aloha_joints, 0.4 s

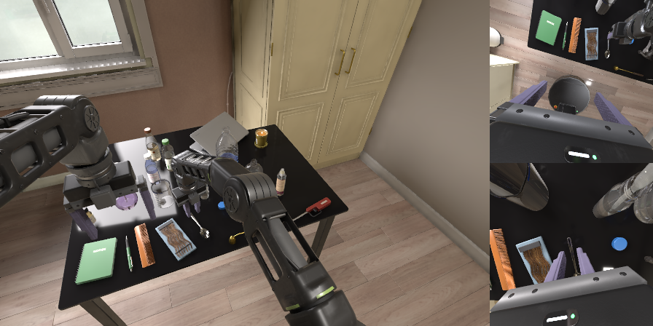R joints -7 71 -1 50 -22 59 6, 686 -98 54, 7 2 -100, 21 -98 0, 27. L joints -60 19 -39 93 -7 79 23, 457 75 375, 0 0 -100, 0 -100 0, 110. Torso joints 567. Camera 50 -34 834, 69 -31 -66, -41 -91 0
[-1.041, 0.330, -0.679, 1.626, -0.123, 1.387, 0.407, 1.00, -0.126, 1.245, -0.011, 0.870, -0.386, 1.023, 0.102, 0.25, 0.567]

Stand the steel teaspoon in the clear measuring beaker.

[-1.041, 0.330, -0.679, 1.626, -0.123, 1.387, 0.407, 1.00, -0.116, 1.323, -0.021, 0.810, -0.388, 1.008, 0.107, 0.25, 0.567]
